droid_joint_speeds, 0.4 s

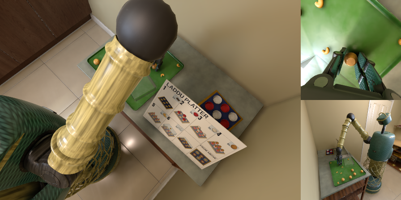R joints 139 16 2 111 153 30 19, 690 -302 33, 1 0 -100, -6 -100 0, 35. Torso joints 598. Base. Camera 225 -447 930, 27 8 -96, 42 -91 4

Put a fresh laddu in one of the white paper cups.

[0.02, 0.04, 0.02, 0.00, -0.06, 0.04, 0.05, 0.75, 0.003, 0.000, 0.000, 0.000]
